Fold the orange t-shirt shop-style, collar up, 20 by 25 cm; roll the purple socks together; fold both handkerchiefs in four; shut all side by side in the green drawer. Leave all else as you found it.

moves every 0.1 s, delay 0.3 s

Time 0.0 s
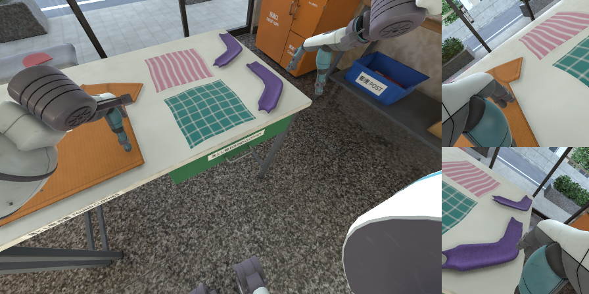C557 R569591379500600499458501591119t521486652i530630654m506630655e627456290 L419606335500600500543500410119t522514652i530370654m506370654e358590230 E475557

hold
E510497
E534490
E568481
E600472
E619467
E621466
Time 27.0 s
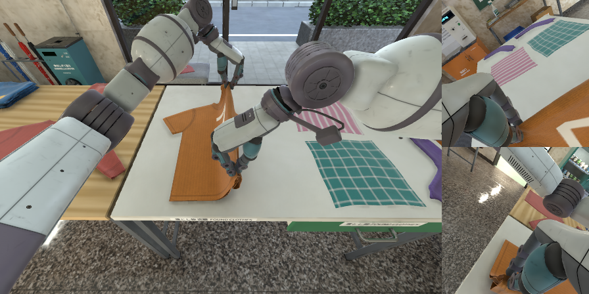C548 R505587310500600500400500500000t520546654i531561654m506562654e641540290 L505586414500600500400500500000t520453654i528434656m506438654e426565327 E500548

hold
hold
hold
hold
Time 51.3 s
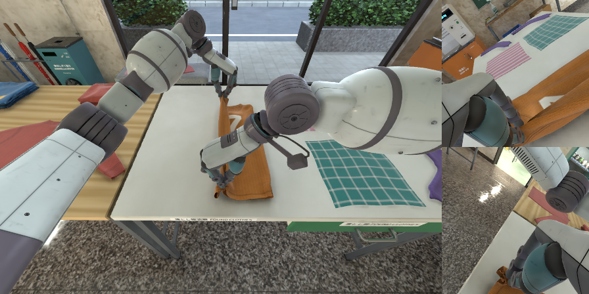C548 R498601309500600500400500500000t519550653i530558653m505565655e636547295 L499596413500600500400500500000t522456654i529436655m506439654e420572324 E500548

R492511501 L490514502
R492511501 L490513502
R493510501 L491513501
R494508500 L492512500e494502499
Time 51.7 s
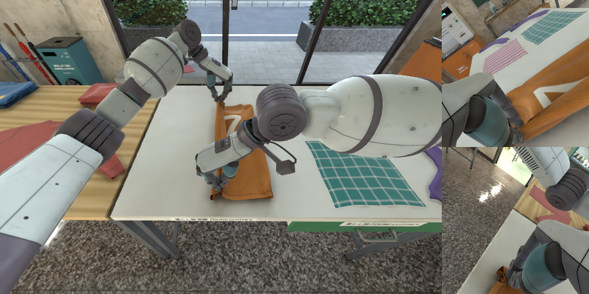C548 R495605309500600500400500500000t519550653i530558653m505565655e633549297 L495602413500600500400500500000t522456654i529436655m506439654e418575322 E500548

R495506500 L494509500
R497505501 L495506501
R498503501 L497504500
hold
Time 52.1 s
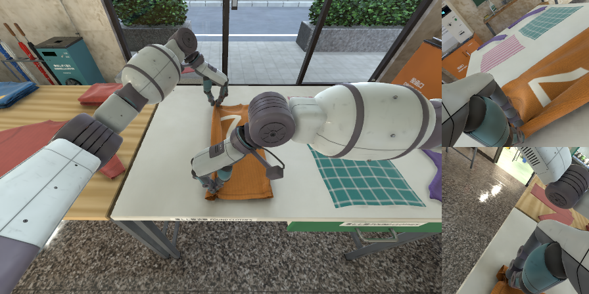C548 R491610310500600500400500500000t519550653i530558653m505565655e630552300 L491608413500600500400500500000t522456654i529436655m506439654e416577321 E500548

hold
hold
hold
hold
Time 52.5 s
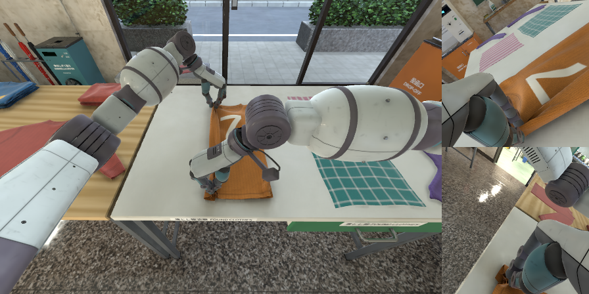C548 R490611310500600500400500500000t519550653i530558653m505565655e629553300 L489610414500600500400500500000t522456654i529436655m506439654e415578321 E500548

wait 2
R498502500t506529487i498486493m502492495 L498502500t503467487i499519492m501507496
R495504500t504507496i500505501m501506499 L495504500t501488495i500500498m500491500
R494503500t502481500i500525502m501517500 L494503500t500512499i502481501m500479501
R494501499t502475501i498532501m500521500 L494501501t501522499i503475500m500474500
R495500499t502474502m500517500 L495500500t500528500i502477499m500480499
R496500500t500484500i499515499m500513500 L496500500t500515500i501485499m500486500
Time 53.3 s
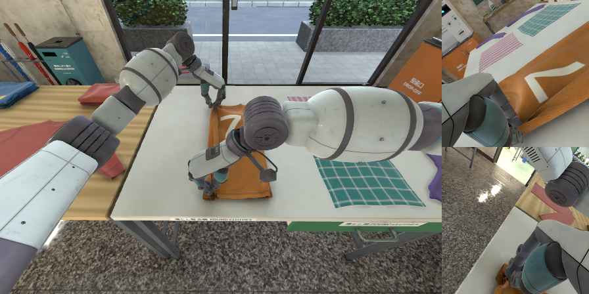C548 R489612310500600500400500500000t519552652i532561654m506569654e628553301 L488610414500600500400500500000t521454653i527433655m506434654e414578320 E500548

R496500500 L496500500t500504500i501494500
R496500500 L496500500
R496500500t500499500 L496500500m500499500
R496500500 L497500500
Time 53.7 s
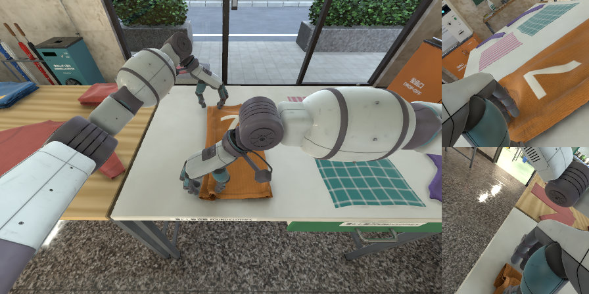C548 R487612310500600500400500500046t521525653i530591655m506591654e626554303 L486611414500600501400500500050t521479653i530408654m506409654e413578320 E500548

R496500500 L497500500
R497500500 L496500500
R497500500 L496500500
R497500500 L496500500
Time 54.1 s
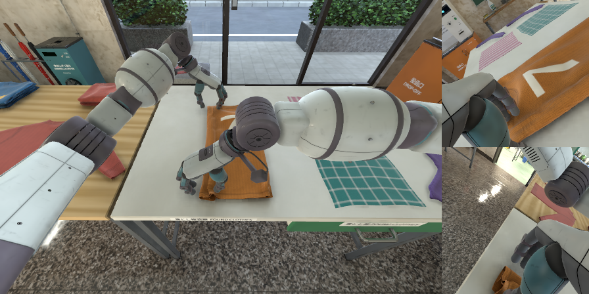C548 R485612310500600500400500500050t521523653i530593654m506593654e625554304 L484611414500600501400500500050t521477653i530407655m506407654e412578320 E500548

R497500500 L497500500
R496500500 L497500500
R496500500 L497500500
R497499500 L496499500
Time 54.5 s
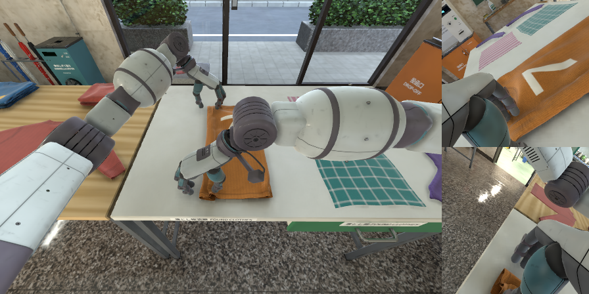C548 R484612310500600500400500500050t521523653i530593654m506593654e623554305 L483610414500600501400500500050t521477653i530407655m506407654e411578319 E500548

R498495500e499495502 L497496500
R498491500e498492503 L499491500
R499486500e500491502 L500486500
R500482500e499489502 L500482500
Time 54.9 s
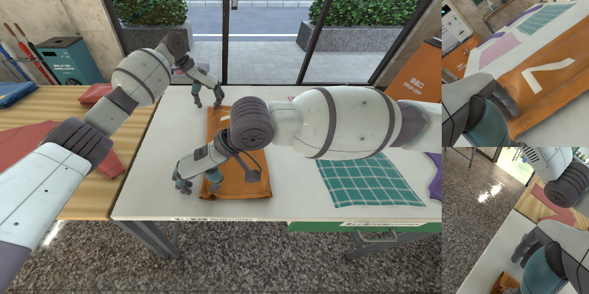C548 R483612310500600500400500500050t521523653i530593654m506593654e622555306 L481610414500600500400500500050t521477653i530407655m506407654e410578319 E500548

R500478500 L500479500
R500478499 L500479500
R500478500 L500481500
R500481500 L500483500
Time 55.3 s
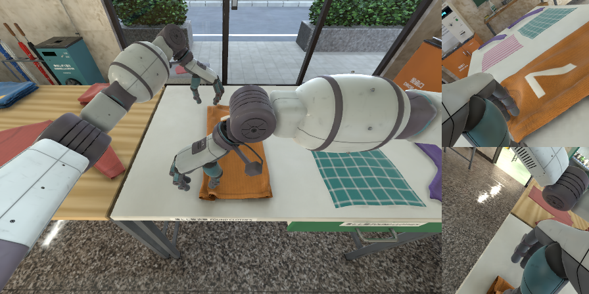C548 R482605310500600500400500500050t521523653i530593654m506593654e622550307 L481603414500600501400500500050t521477653i530407655m506407654e410576320 E500548

R500489500 L500490500
hold
R500500500
hold
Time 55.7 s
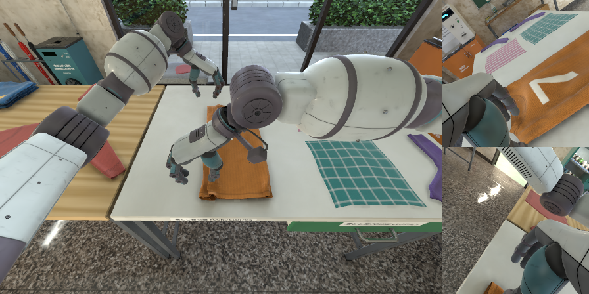C548 R482596310500600500400500500050t521523653i530593654m506593654e622546307 L481596414500600501400500500050t521477653i530407655m506407654e410572321 E500548

R501500501 L500500499500499500500
R506500506500504500500 L499500495500496500500
R512500511500508500500 L499500491500493500500
R518500516500511500500e518496486 L498500486500489500500
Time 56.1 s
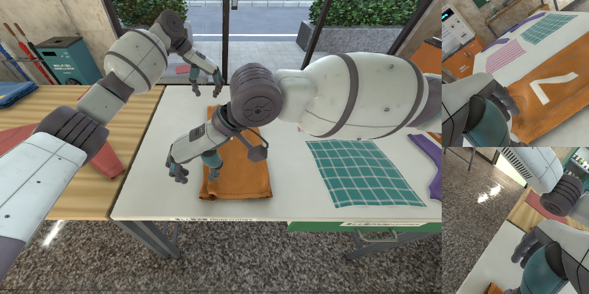C548 R482596310500600500400500500050t521523653i530593654m506593654e622545307 L481596413500600500400500500050t521477653i530407655m506407654e410572321 E500548

R523499520500513500500e521495483 L498499482500487500500
R525499523500515500500e522496481 L497500480500485500500e472512484
R526501524500516500500 L497501479499484500500
R526500524500516500500 L497500479500484499500
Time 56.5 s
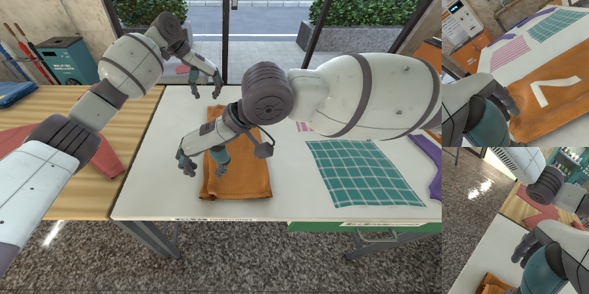C548 R488596315500600500401500513050t521523653i530593654m506593654e626545304 L481596409500600501401500487050t521477653i530407655m506407654e405575318 E500548

R527500524500516500500 L498501479500484499500
R527500524501516500500 L498500479500484499500
R526500524501516500500 L498500479499484500500
R526500524500516500500e513497485 L497500479499485500500
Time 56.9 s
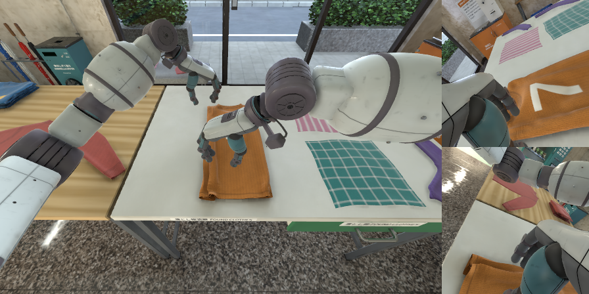C548 R499596325499600500406500535050t521523653i530593654m506593654e635544296 L480596400500600501407500464050t521477653i530407655m506407654e393581311 E500548

R526500524500516499500e512495487 L497500479500485500500
R526500524500516499500e509496489 L498500479500484500500
R526499524501516499500 L498501480500484500500
R526499524501516500500 L498500480500484500500
